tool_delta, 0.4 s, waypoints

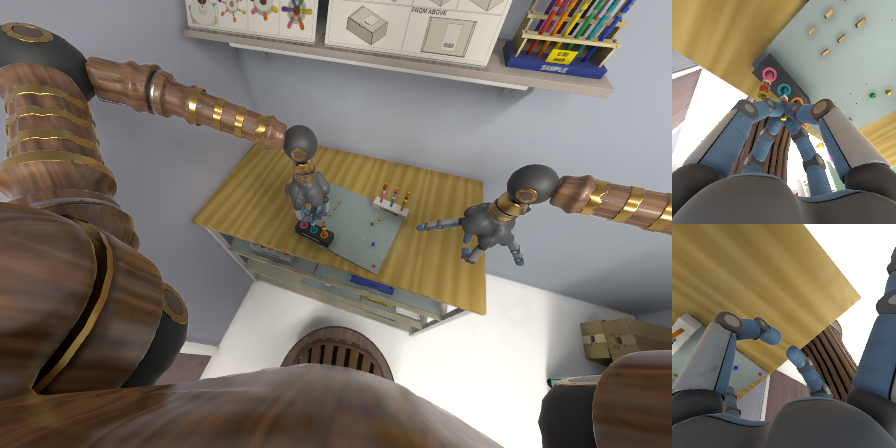R 402 628 317, 0 100 0, -40 0 -92, 18, tips 0 -19 163, 146 0 157, 0 19 163, -146 0 158. L -84 621 438, 0 100 0, 44 0 90, 8, tips 0 13 178, 13 0 178, 0 -14 178, -14 0 178. Base. Camera 1619, 0 84 54, 100 0 0

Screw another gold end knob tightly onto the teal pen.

R500500500500500500500t500500500i500500500m500500500r501500501 L499500500500499558492t500495497i492500496m500506497r507500496 B500500500
